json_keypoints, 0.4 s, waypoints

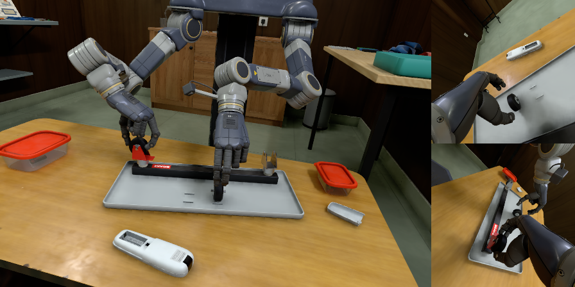R 512 -293 594, 3 -1 -100, 19 98 0, 40, tips 15 18 124, 25 73 125, 7 73 125, -10 43 56, -22 42 51. L 622 -82 581, 0 0 -100, -100 2 0, 64, tips 15 -7 124, 24 -87 126, 7 -86 125, -10 -40 66, -21 -39 60. Base. Camera 1195 -140 901, -91 7 -40, 4 100 8
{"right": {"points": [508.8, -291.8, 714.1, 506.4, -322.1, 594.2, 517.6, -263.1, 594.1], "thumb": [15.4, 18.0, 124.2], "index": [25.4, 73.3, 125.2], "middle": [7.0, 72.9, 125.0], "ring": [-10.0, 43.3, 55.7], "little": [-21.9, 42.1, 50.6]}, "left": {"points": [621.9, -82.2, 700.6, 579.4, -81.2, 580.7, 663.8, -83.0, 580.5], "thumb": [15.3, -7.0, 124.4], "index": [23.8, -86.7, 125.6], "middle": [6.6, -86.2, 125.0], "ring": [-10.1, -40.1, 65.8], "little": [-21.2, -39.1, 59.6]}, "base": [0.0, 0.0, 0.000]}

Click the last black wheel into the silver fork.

{"right": {"points": [511.4, -293.9, 725.2, 507.9, -316.0, 605.2, 515.7, -271.9, 605.2], "thumb": [21.2, 65.5, 105.2], "index": [21.1, 46.9, 117.4], "middle": [5.8, 49.2, 115.3], "ring": [-10.2, 43.0, 56.4], "little": [-21.5, 41.6, 51.1]}, "left": {"points": [622.7, -83.2, 700.4, 580.1, -81.8, 580.4, 665.0, -83.6, 580.3], "thumb": [15.3, -7.1, 124.4], "index": [23.9, -86.5, 125.6], "middle": [6.6, -86.3, 125.1], "ring": [-10.1, -39.2, 65.3], "little": [-21.5, -39.2, 59.0]}, "base": [0.0, -0.2, 0.000]}
